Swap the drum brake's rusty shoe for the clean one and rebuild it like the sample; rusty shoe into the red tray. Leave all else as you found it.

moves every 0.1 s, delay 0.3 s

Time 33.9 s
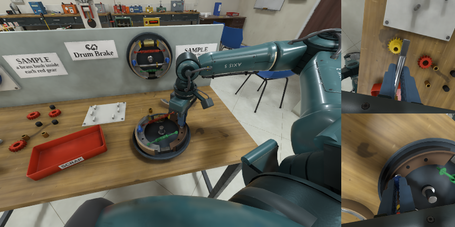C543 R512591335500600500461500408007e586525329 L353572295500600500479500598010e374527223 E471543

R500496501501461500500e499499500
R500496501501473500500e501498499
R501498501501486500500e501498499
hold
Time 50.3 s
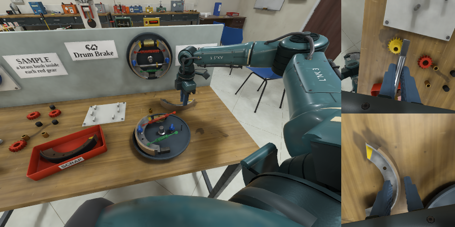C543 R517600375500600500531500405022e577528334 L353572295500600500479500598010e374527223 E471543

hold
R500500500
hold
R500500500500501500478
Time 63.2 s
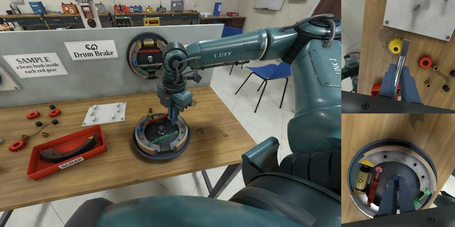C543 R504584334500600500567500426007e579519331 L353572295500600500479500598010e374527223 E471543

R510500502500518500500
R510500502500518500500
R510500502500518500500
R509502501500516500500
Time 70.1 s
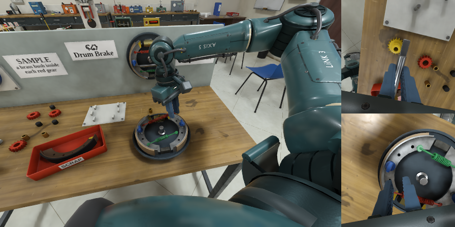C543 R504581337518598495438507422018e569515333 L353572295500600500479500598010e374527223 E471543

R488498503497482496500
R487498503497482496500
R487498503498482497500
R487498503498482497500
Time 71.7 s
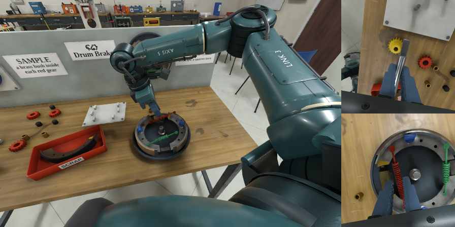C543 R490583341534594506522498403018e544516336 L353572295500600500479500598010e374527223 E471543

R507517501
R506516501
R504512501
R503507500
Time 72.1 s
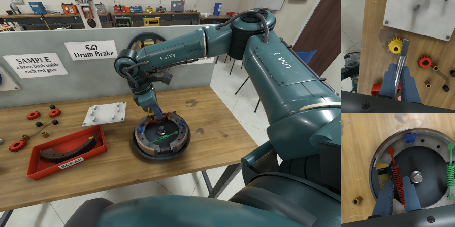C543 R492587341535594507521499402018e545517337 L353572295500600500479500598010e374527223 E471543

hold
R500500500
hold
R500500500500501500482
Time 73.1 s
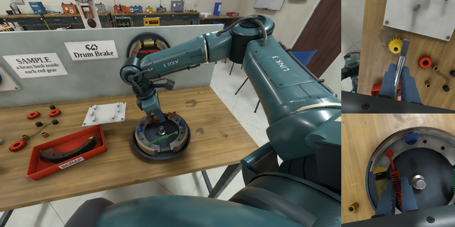C543 R493592341535594506520499402011e547520338 L353572295500600500479500598010e374527223 E471543

R501508501498499512500
R501509501498500514500
R501509500498500513500
R500507500498500511500
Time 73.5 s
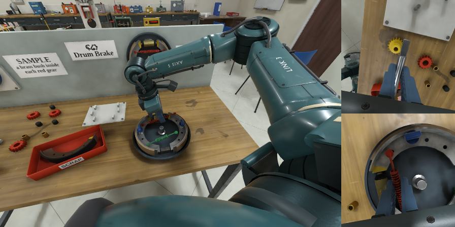C543 R493594342525597505521500402011e552521338 L353572295500600500479500598010e374527223 E471543

R500504500498500506500
hold
hold
R500502500500500501500
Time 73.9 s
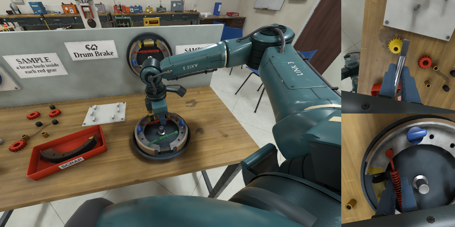C543 R494597342510599502521500402011e561525338 L353572295500600500479500598010e374527223 E471543

R501504500500500503500
R501506500499500506500
R501508500498500508500
R501509500498500506500
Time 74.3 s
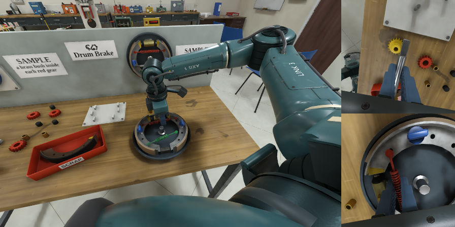C543 R494597342509600502521500402011e561525338 L353572295500600500479500598010e374527223 E471543

R501510500
R501511500e501500500
R502512499
hold
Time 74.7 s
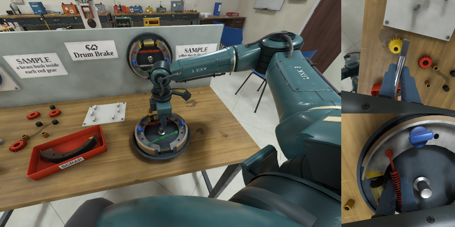C542 R494600342500600499521499402011e567528337 L353572295500600500479500598010e374527224 E471543

hold
R501507500
R501503500
R501502500
hold
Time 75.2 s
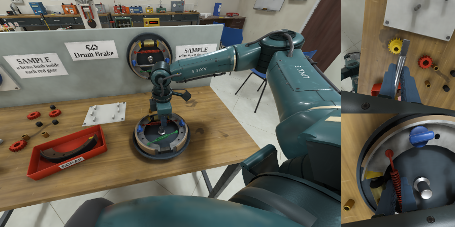C542 R494599342500600500521500402011e567527337 L353572295500600500479500598010e374527224 E471543

hold
R500500500500500500500
hold
hold
hold
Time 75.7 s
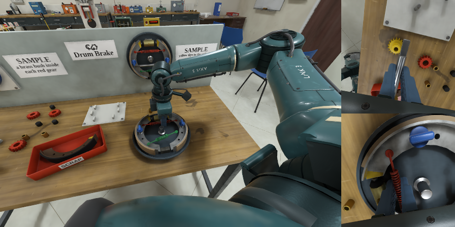C543 R494599342500600500521500402011e567527337 L353572295500600500479500598010e374527223 E471543

R500500500500500500510
R500500500500500500506
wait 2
R500498500
R500493500
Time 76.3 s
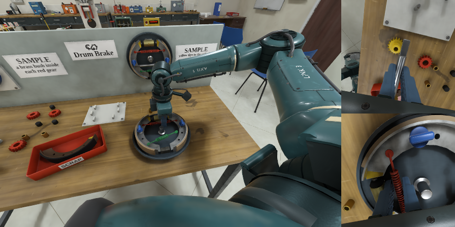C543 R494599342499600500521500402017e567527337 L353572295500600500479500598010e374527223 E471543

R501485500501500499500
R501474500501500497500
R501466496501500494500
R499466486502500489500
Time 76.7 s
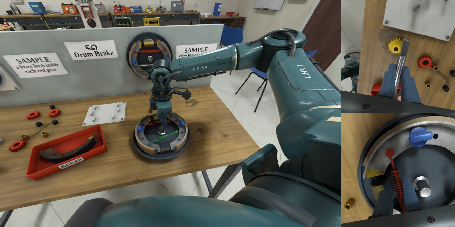C543 R494597342500600500521500402017e567526337 L353572295500600500479500598010e374527223 E471543

R497472472504501485500
R493483459505501483500
R492492453504501483500e451479497
R494498454504501484500
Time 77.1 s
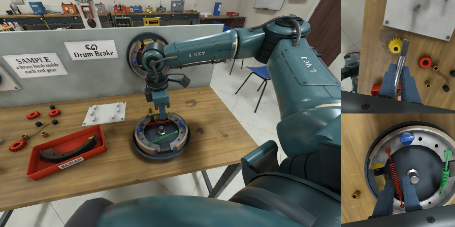C543 R493583336514599504520501402017e560517336 L353572295500600500479500598010e374527223 E471543

R497502463503501486500
R501508480502501491500
R504510494501501495500
R503507499500500498500
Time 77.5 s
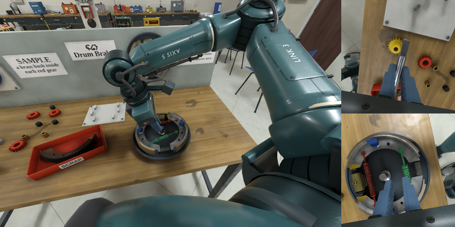C543 R491581320534594509520503402017e545511335 L353572295500600500479500598010e374527224 E471543

R501502500
hold
hold
R502505502499499501500
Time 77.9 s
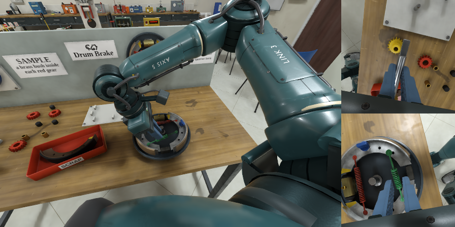C543 R492584316540591510519503402017e538512334 L353572295500600500479500598010e374527223 E471543

R503510504499498501500
R505514505499498501500
R506516504
R507515503
R505512502
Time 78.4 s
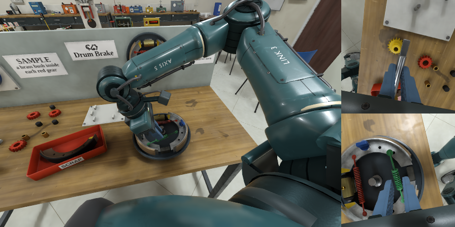C543 R493586317539591510521502402017e539514335 L353572295500600500479500598010e374527223 E471543

R503507501
hold
hold
hold
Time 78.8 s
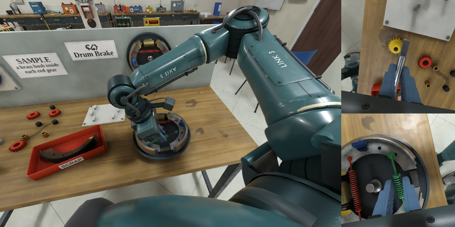C543 R495592319539592510521502402017e541516336 L353572295500600500479500598010e374527223 E471543

R500500500500500500483
hold
hold
hold
R500501500499500503500
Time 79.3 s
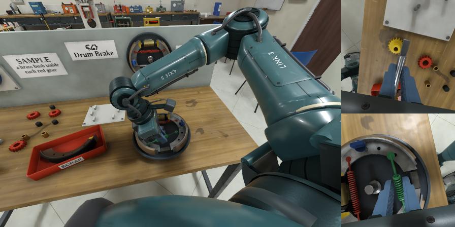C543 R496592319539592510521501402012e541517336 L353572295500600500479500598010e374527223 E471543

R500504500498501507500
R501506500497502511500
R501508500496502514500
R501508500497502514500
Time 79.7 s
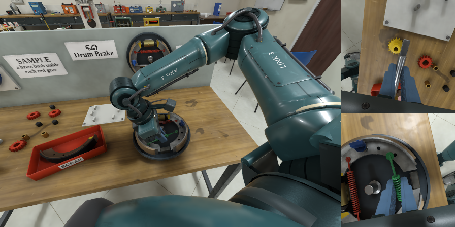C543 R496593319538592509522501402011e542517336 L353572295500600500479500598010e374527223 E471543

R500507501498501513500
R500505501498501509500
R500503501
R500501501500500501500
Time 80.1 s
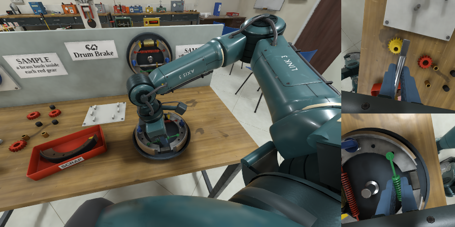C543 R496595318520598504519500402011e553520338 L353572295500600500479500598010e374527223 E471543

hold
hold
R500502501500501500500
R500504502500501502500
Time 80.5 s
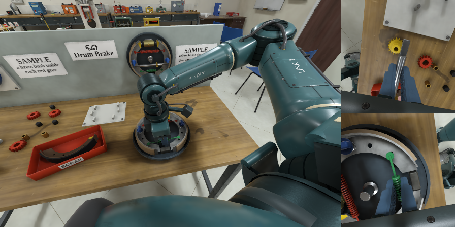C543 R496597318512599502519499402011e559522337 L353572295500600500479500598010e374527223 E471543

R500507502499501507500
R500509502499501510500e520506497
R500510502499501507500
R501512501
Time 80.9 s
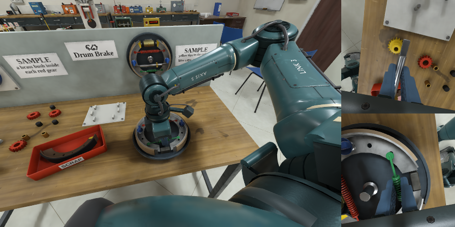C542 R496597318509600501519499402011e560522338 L353572295500600500479500598010e374527224 E471543

R501514501
R501515501
hold
hold
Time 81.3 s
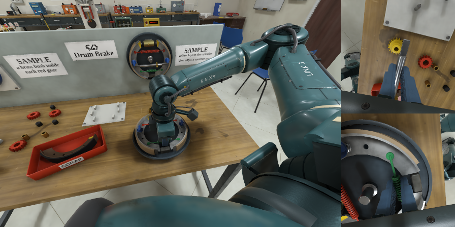C542 R496599319500600500519500402011e566524337 L353572295500600500479500598010e374527224 E471543

R502515501
R503514500
R502509500
R501504500
R501503500
hold
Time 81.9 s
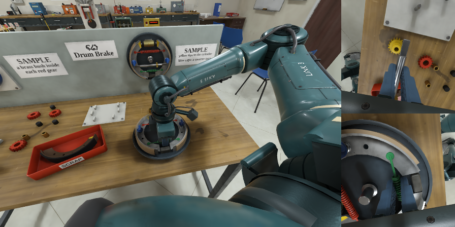C542 R496599319500600500519500402011e566524337 L353572295500600500479500598010e374527224 E471543

R501502500
hold
R500500500500500500500
hold
hold
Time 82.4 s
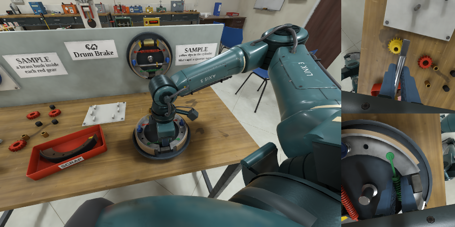C543 R496599318500600500519500402011e566524337 L353572295500600500479500598010e374527224 E471543

hold
R500500500500500500510
R500500500500500500506
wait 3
R501497500
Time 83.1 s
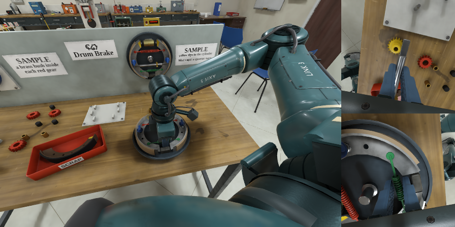C543 R496599318500600500519500402017e566524337 L353572295500600500479500598010e374527223 E471543

R501493500
R500484500
R498476500
R492472502
R486474506500500499497
R480481512
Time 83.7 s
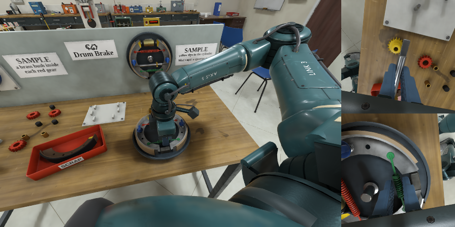C543 R496594318500600500519500402017e567521336 L353572295500600500479500598010e374527223 E471543

R476489517500500500500
R480495516
R486498511
R493499506
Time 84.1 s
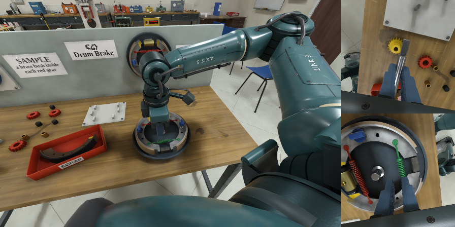C543 R491585321501600500519500402014e563518336 L353572295500600500479500598010e374527224 E471543

hold
hold
hold
R502497500500500500510
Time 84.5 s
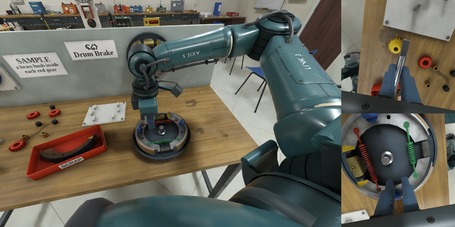C543 R484583326501600500519500402014e558518337 L353572295500600500479500598010e374527223 E471543

R505494501500500500516
R513493503e515495496
R524493506 L501500500
R537494510 L507500501
R546495512 L515500503
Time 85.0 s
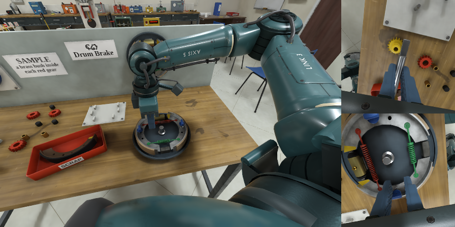C543 R486582326500600500519500402030e561517336 L353572295500600500479500598010e374527223 E471543

R550497513 L528501506
R551497513 L539502508
R552496513e549512476 L548503510
R552496513 L553503511
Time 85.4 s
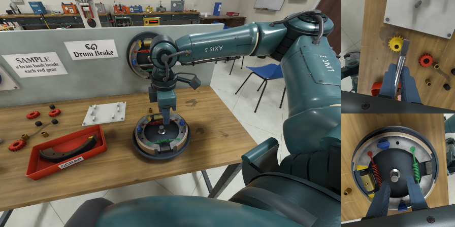C543 R502579331500600500519500402030e579520331 L357572296500600500479500598010e374527223 E471543

R551497513 L555504511e504496512
R552497513 L555504511e505496515
R552496514 L554503511e506496517
R551496513 L554503511e507498520
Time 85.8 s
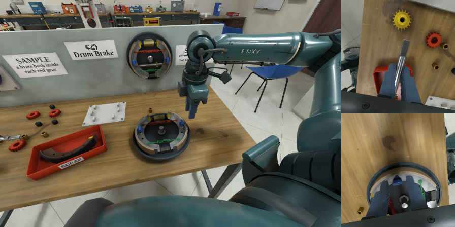C542 R523578336500600500519500402030e599527320 L377573300500600500479500598010e375527226 E471543

R547497512 L554504511e509498523
R541497511 L554503511e511497525
R530498508 L554503511e514496528
R519499505 L553503511e516497529
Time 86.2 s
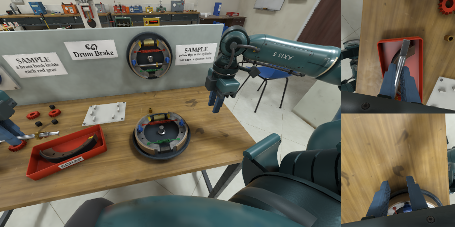C543 R545576342500600499519499402030e612535308 L400575305500600500479500598010e378526235 E471543

R509499502 L553503511e519497531
L554503511e522497532
L555503511e525496532
L554504511
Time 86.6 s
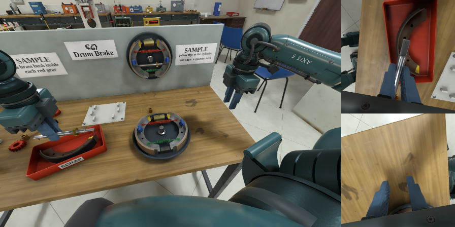C543 R556576345500600499519499402030e615538303 L422576310500600500479500598010e385524248 E471543

L553503512
L553503512
L554503512
L554503511e539497527
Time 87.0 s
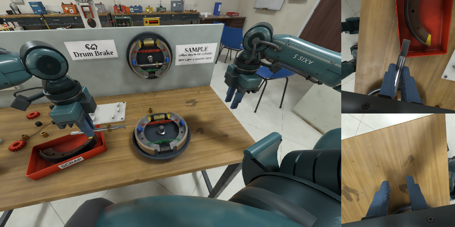C543 R556575345500600499519499402030e615538303 L445578315500600500479500598010e396523261 E471543

L554503511
L552504511
L547510510
L539515509
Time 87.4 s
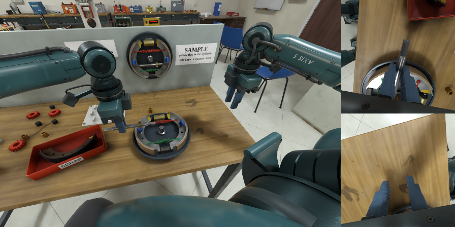C543 R556575345500600499519499402030e615538303 L468579320500600500479500598010e412523273 E471543

L523517505
L509514502
L501508500
L500503500
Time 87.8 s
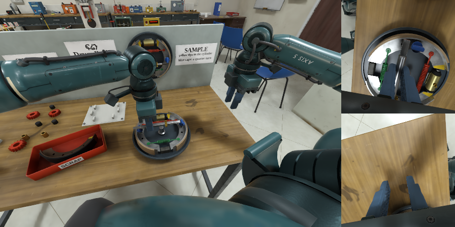C543 R556576345500600499519499402030e615538303 L486584324500600500479500598010e426527280 E471543

hold
hold
L499503500
L499507500
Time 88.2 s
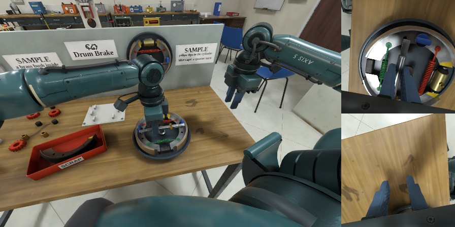C543 R556576345500600499519499402030e615538303 L487587324500600500479500598010e426528280 E471543

L499511500e499503500
L499513500e501503501
L500512500500501500500
L500509500
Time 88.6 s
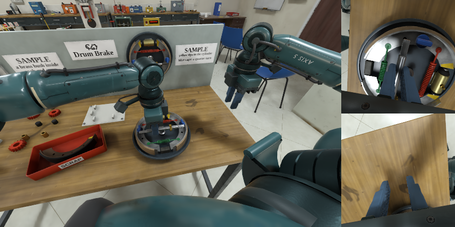C543 R556576345500600499519499402030e615538303 L487590325500600500479500598010e426529280 E471543

L500505501
hold
L500500500
hold
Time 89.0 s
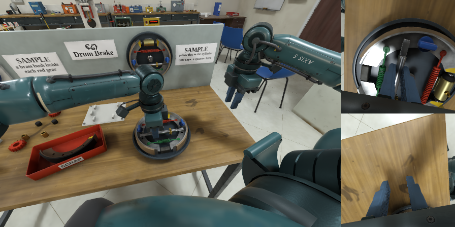C543 R556575345500600499519499402030e615538303 L487593325500600500480500598010e426530281 E471543

hold
L500501500
L500503500
L500506500
L500507500
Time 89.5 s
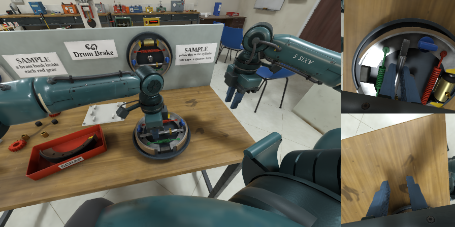C543 R556575345500600499519499402030e615538303 L487594325500600500480500598010e426531281 E471543

L501507500
L501506499
L500504499
hold
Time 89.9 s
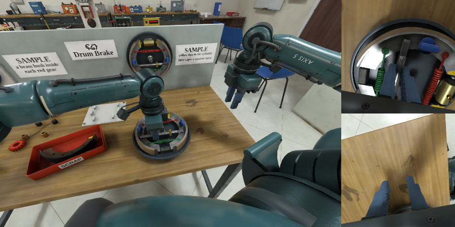C543 R556575345500600499519499402030e615538303 L487596325500600500480500598010e426532281 E471543

hold
L500501500500500500510
L500501500500500500506
L500500500
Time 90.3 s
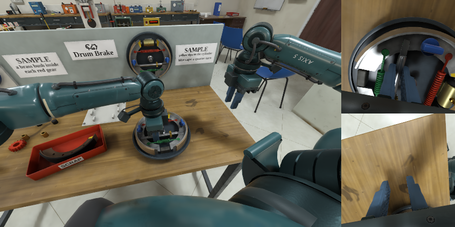C543 R556575345500600499519499402030e615538303 L487597325500600500480500598010e426533281 E471543

L500495500
L500488500
L500479500
L499471500
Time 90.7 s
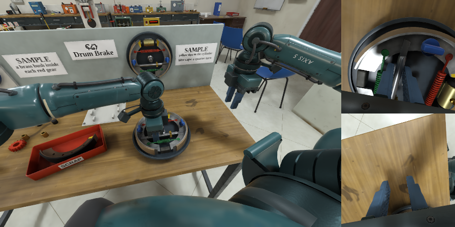C543 R556575345500600499519499402030e615538303 L487597324500600500480500598016e426532281 E471543

L494463500e496479496
L487458499500500500507e491476493
L473463496e478480488
L462473494500500500511e470487485
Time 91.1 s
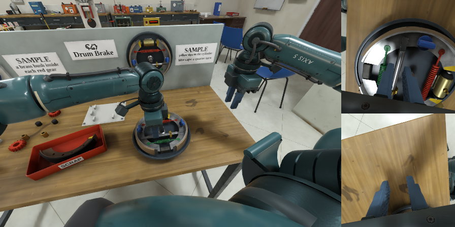C543 R556575345500600499519499402030e615538303 L487588324500600500480500598016e425527280 E471543

L458480494e467492483
L462483495e472493484
L473488496
L483492498
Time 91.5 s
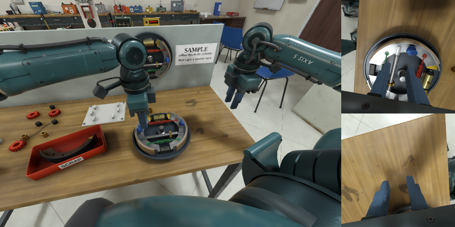C543 R556576345500600499519499402030e615538303 L474574323500600501480499598028e414520274 E471543

L492497499
L497499500500500500503
hold
hold
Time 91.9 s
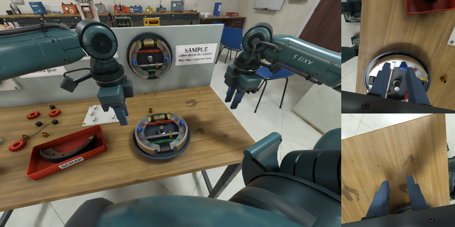C543 R556576345500600499519499402030e615539303 L464569321500600501480500598028e408519270 E471543

hold
hold
hold
hold
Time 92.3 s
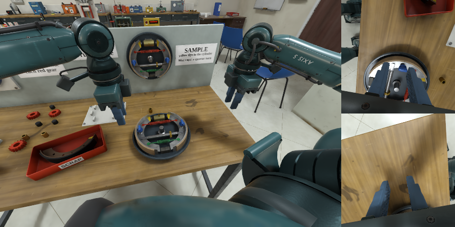C543 R556576345500600499519499402030e615538303 L464569321500600501480499598031e408519270 E471543

hold
hold
hold
hold
